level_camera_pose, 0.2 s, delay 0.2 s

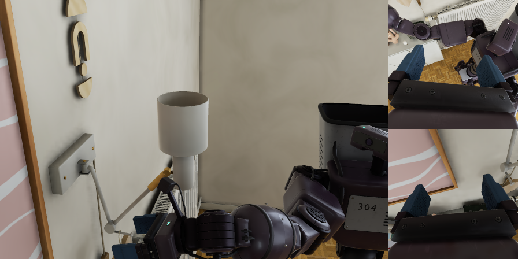R -122 487 614, -95 24 20, 23 9 97, 94. L 621 295 821, -76 50 42, 56 18 81, 94. Camera 2018, 0 38 92, 100 -1 0
R469622404405524520523509597094 L655574455424550542556518581094

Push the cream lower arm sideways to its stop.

R459626413407507536537514592094
